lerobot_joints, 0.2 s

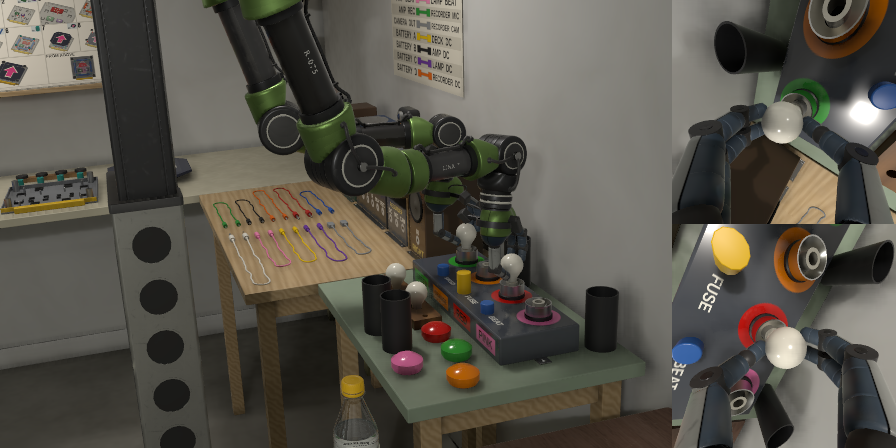R joints -17 13 75 -4 -99 -21, 561 -59 123, 38 29 -88, 70 54 47, 35, tips 0 -26 145, 12 25 146, -12 26 146. L joints -9 10 80 4 -101 21, 562 162 124, 46 9 -88, -86 -18 -47, 35, tips 0 26 145, 12 -26 146, -12 -25 146. Torso joints 815. Base. Camera -149 -1471 713, 24 92 -30, 96 -27 -6
{"right_j1.pos": -17.0, "right_j2.pos": 13.4, "right_j3.pos": 75.2, "right_j4.pos": -4.3, "right_j5.pos": -99.5, "right_j6.pos": -20.8, "right_grip.pos": 28, "right_thumb_x.pos": 0.0, "right_thumb_y.pos": -26.3, "right_thumb_z.pos": 145.0, "right_index_x.pos": 11.5, "right_index_y.pos": 25.5, "right_index_z.pos": 146.3, "right_middle_x.pos": -11.5, "right_middle_y.pos": 25.9, "right_middle_z.pos": 146.4, "left_j1.pos": -8.7, "left_j2.pos": 9.5, "left_j3.pos": 80.4, "left_j4.pos": 4.3, "left_j5.pos": -100.7, "left_j6.pos": 20.8, "left_grip.pos": 28, "left_thumb_x.pos": 0.0, "left_thumb_y.pos": 26.4, "left_thumb_z.pos": 144.9, "left_index_x.pos": 11.5, "left_index_y.pos": -26.0, "left_index_z.pos": 146.2, "left_middle_x.pos": -11.5, "left_middle_y.pos": -25.4, "left_middle_z.pos": 146.4, "t1.pos": 815.3, "forward.pos": 0.0, "left.pos": 0.0, "turn_left.pos": 0.0}

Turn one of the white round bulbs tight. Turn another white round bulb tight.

{"right_j1.pos": -20.3, "right_j2.pos": 13.4, "right_j3.pos": 75.1, "right_j4.pos": 3.7, "right_j5.pos": -99.7, "right_j6.pos": 19.1, "right_grip.pos": 16, "right_thumb_x.pos": 0.0, "right_thumb_y.pos": -13.6, "right_thumb_z.pos": 141.5, "right_index_x.pos": 11.5, "right_index_y.pos": 15.8, "right_index_z.pos": 143.4, "right_middle_x.pos": -11.5, "right_middle_y.pos": 16.0, "right_middle_z.pos": 144.0, "left_j1.pos": -5.3, "left_j2.pos": 9.8, "left_j3.pos": 80.0, "left_j4.pos": -3.9, "left_j5.pos": -101.1, "left_j6.pos": -19.4, "left_grip.pos": 16, "left_thumb_x.pos": 0.0, "left_thumb_y.pos": 14.3, "left_thumb_z.pos": 141.6, "left_index_x.pos": 11.5, "left_index_y.pos": -16.6, "left_index_z.pos": 143.7, "left_middle_x.pos": -11.5, "left_middle_y.pos": -15.0, "left_middle_z.pos": 143.9, "t1.pos": 815.5, "forward.pos": -0.1, "left.pos": 0.0, "turn_left.pos": 0.0}
